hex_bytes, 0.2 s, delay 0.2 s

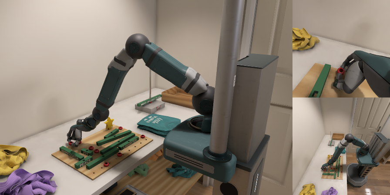R -366 604 1026, -36 88 -30, -66 -1 76, 9, tips 18 30 106, 18 63 107, 6 44 66. Base. Camera 1371, 0 33 94, 100 0 0

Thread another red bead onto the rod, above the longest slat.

73B8486B37BE7FA876FFF800800800800800800800800800800800800
